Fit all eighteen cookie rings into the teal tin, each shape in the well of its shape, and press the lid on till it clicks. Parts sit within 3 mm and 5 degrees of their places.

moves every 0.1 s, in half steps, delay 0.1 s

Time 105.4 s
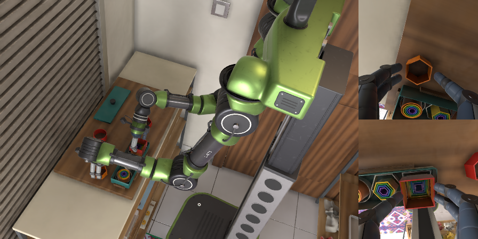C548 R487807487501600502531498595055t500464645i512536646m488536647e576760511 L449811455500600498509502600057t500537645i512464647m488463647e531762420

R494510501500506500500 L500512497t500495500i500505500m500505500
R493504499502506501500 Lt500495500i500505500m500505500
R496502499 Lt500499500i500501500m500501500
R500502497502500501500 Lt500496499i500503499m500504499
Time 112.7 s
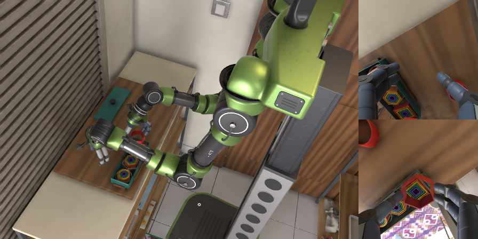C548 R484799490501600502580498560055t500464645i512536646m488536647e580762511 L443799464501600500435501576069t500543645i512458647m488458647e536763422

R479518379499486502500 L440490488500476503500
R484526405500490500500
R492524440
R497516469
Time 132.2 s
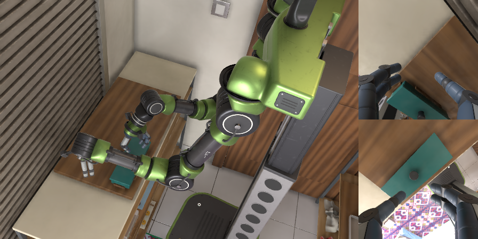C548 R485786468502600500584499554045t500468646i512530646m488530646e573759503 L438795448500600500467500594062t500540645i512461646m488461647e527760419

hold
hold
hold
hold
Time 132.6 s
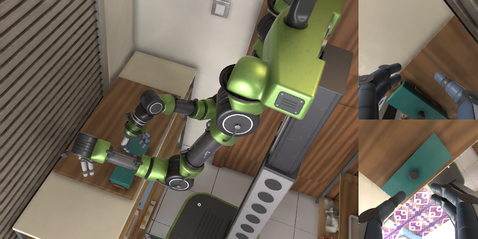C548 R485786468502600500584499554045t500468646i512530646m488530646e573759503 L438795448500600500467500594062t500540645i512461646m488461647e527760419

hold
hold
hold
hold
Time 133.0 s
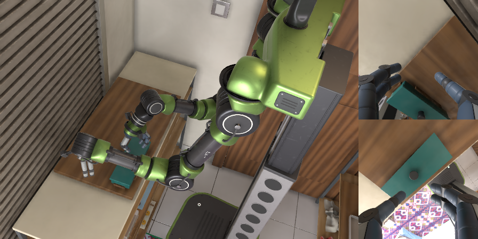C548 R485786468502600500584499554045t500468646i512530646m488530646e573759503 L438795448500600500467500594062t500540645i512461646m488461647e527760419

done
